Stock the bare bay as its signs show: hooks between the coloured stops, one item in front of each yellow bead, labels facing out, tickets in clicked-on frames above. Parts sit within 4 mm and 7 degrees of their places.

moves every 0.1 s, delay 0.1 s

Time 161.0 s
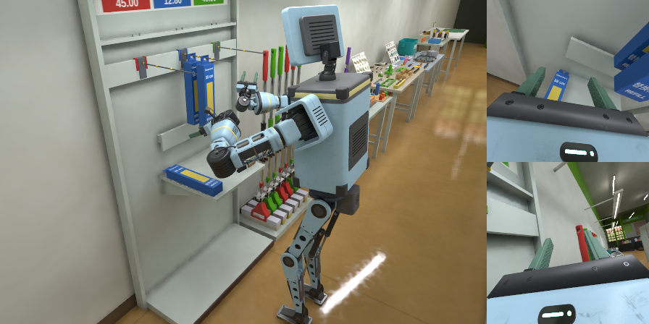C528 R510621753520440577597500474060e574654729 L439672646421548538542497591082e479659550

L478549506493506485500
L479548508494506487500
L478546511494506490500
L477545514494505492500
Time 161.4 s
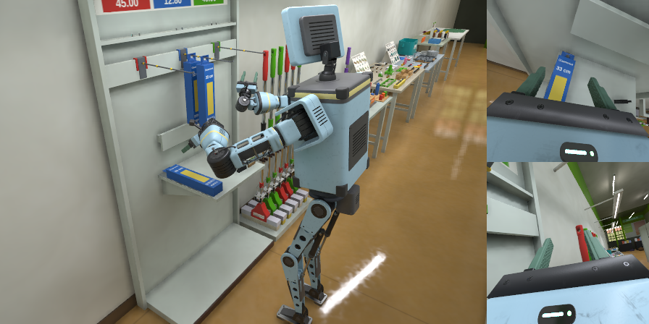C528 R510621753520440577597500474060e574654729 L429693649437567538549497587082e480660552

L477544516494504494500
L478544517495504495500
L478542517495504495500
L482535514496504496500
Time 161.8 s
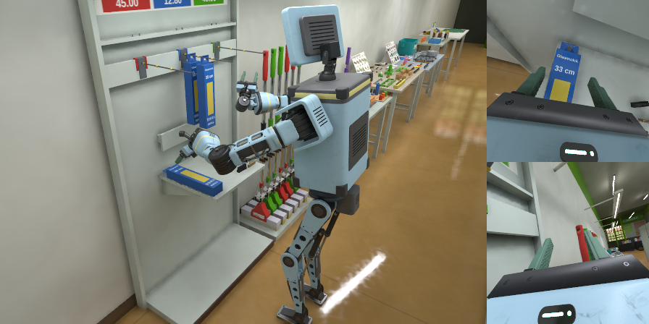C528 R510621753520440577597500474060e574654729 L419713655446576536554499584082e480663564

L487524510497503498500
L493513506498501499500
L497505503
hold
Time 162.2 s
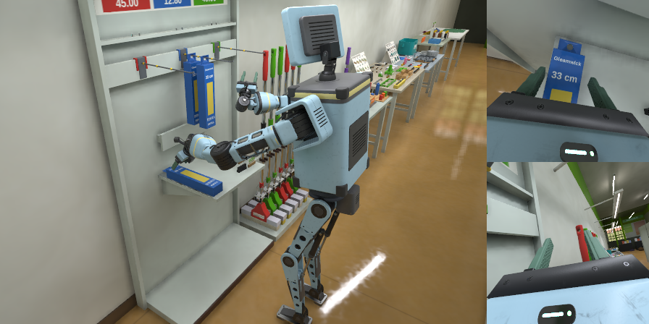C528 R510621753521440577597500474060e574654729 L414722659450580534557500582082e481664576

hold
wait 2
L497503501
L494506502500501500500
L494509503
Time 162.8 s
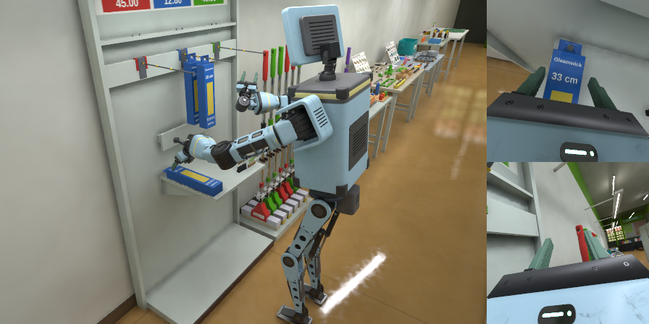C528 R510621753521440577597500474060e574654729 L413723659450580534557500582082e481665577

L495510502
L497513502
L498515500
L500514500
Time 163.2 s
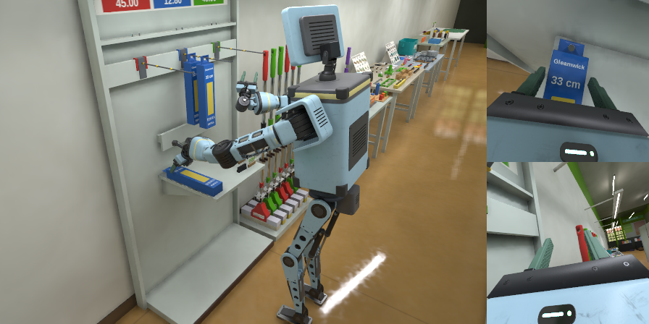C528 R510621753520440577597500474060e574654729 L411728660451580535558500582082e482665581

L500511500
L500509500
L500506500500500500497
L501503500
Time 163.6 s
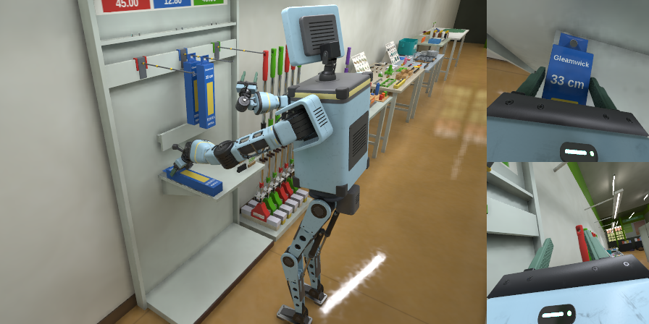C528 R510621753520440577597500474060e574654729 L411733660451580535558500582080e484667583

L500502500500500500497
hold
L500500500500500500497
hold
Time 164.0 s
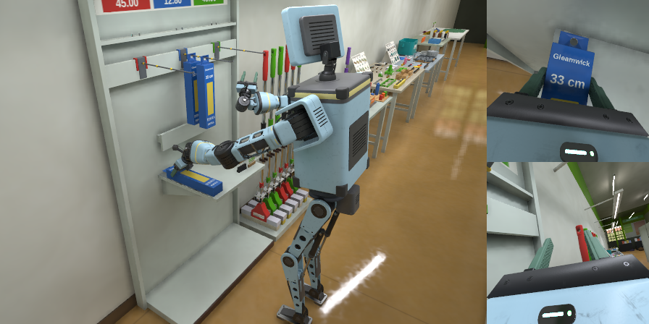C528 R510621753520440577597500474060e574654729 L411734660451580535558500582075e484668584

L500499500500500500497
hold
L500500500500500500497
L500498500
L500494500
L501487499501500501500
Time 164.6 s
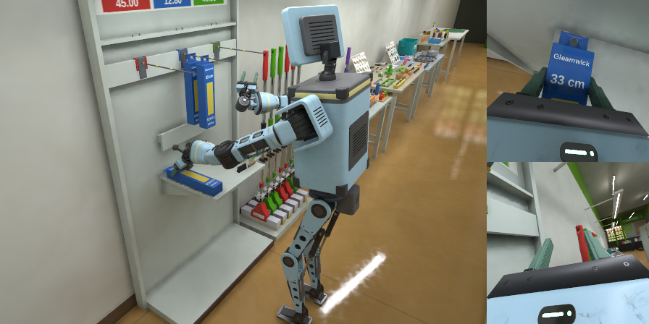C528 R510621753521440577597500474060e574654729 L411733660451580535558500582074e484667584

L502479498501500502500
L505472496502499503500
L507466495504499504500
L511462492505500506500
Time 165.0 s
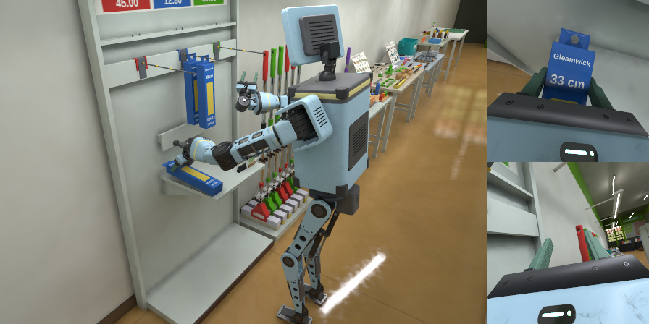C528 R510621753521440577597500474060e574654729 L412725660448577536557500582074e482666577

L515455489506500509500
L517452488507500510500
L518452487507500510500
L519451488507500510500
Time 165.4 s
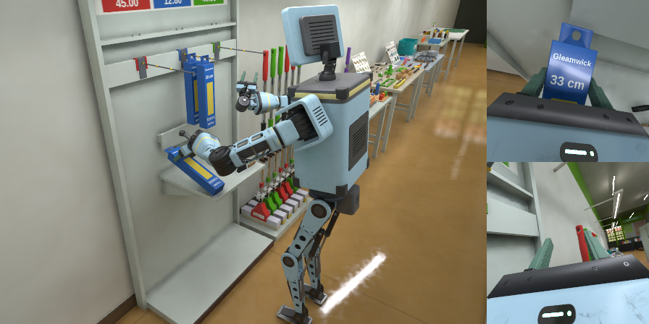C528 R510621753521440577597500474060e574654729 L418706655439567542557500582074e480664561

L520452490507500510500
L523453491508500512500
L526454493510500513500
L529455494510500514497
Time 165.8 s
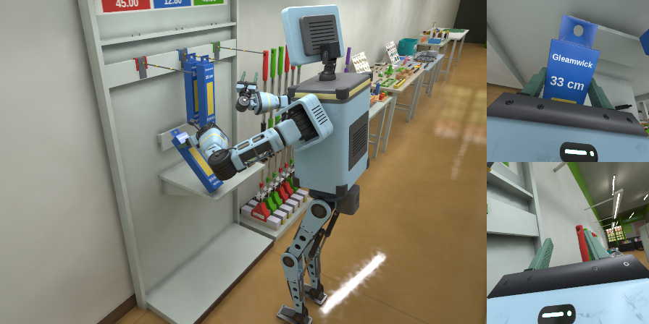C528 R510621753521440577597500474060e574654729 L427685651429550549557500582074e481661549

L529454494510500515500
L530455494510500515500
L530455495510500514500
L530455495510500514500
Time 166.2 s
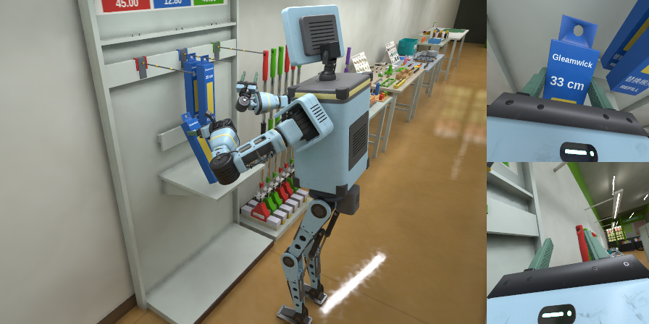C528 R510621753521440577597500474060e574654729 L440665648420525555557500582073e483662542

L530455494511500515500
L532457496511500515500
L535460500510500515500
L538464506510500515500
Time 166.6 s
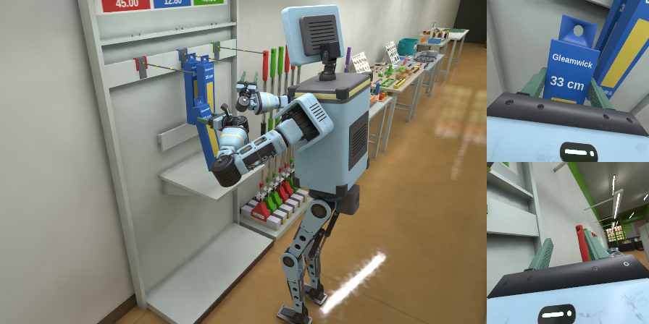C528 R510621753521440577597500474060e574654729 L452648646418501557557500582073e484664541

L542469511511500515500
L543472514511500515500
L544472514511500515500
L544471514510500515500
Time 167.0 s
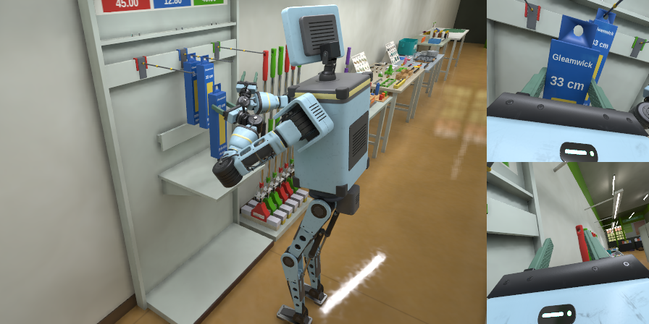C528 R510621753521440577597500474060e574654729 L469633649421474555557500582073e485671553

L543472514510500514500
L536472512509500512500
L527470509507500510500
L516470507505500507500e496491525
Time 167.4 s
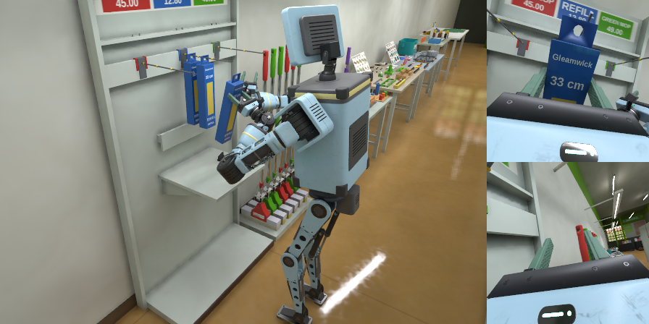C528 R510621753521440577597500474060e574654729 L490619656430448549557500582073e488677571

L507470505503500504500
L502474503502500502500
L500482501501501502500
L500489501
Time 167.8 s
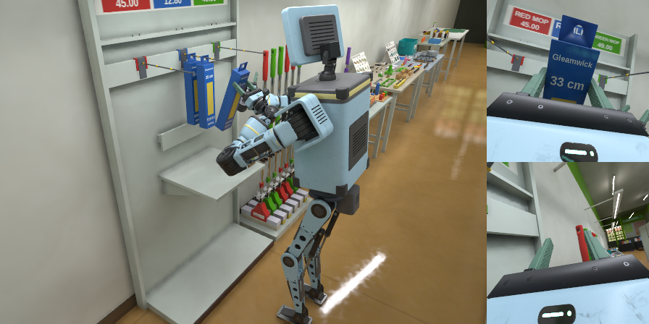C528 R510621753521440577597500474060e574654729 L494607658434441546557500582073e487673580

hold
hold
hold
hold
hold
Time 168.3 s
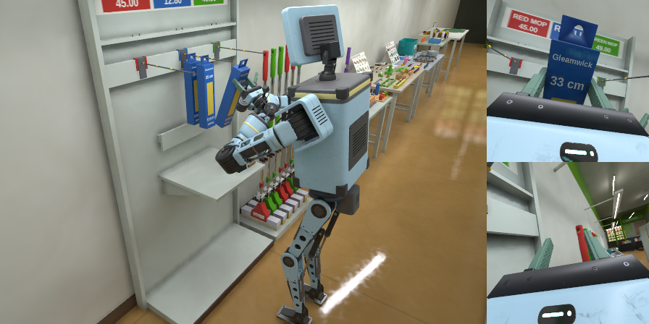C528 R510621753520440577597500474060e574654729 L494604659435440546558500582073e486672581

L499500500499499498500
L498500501497499495500
L498500502494500492500
L497501502491500489500
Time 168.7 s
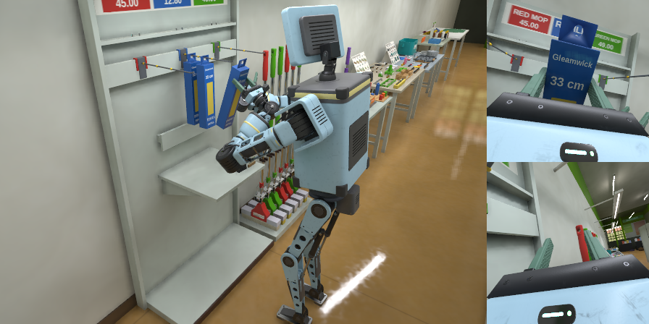C528 R510621753520440577597500474060e574654729 L494604659432443547557500582073e486672582

L497501502490500487500
L497501503491500487500
L498501502493500490500
L499501501495500494500
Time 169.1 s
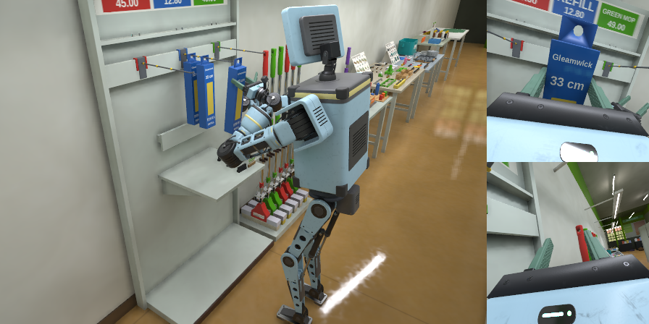C528 R510621753521440577597500474060e574654729 L492605660423466554557501582073e487670590

hold
L499500500500500499500
hold
L500499500
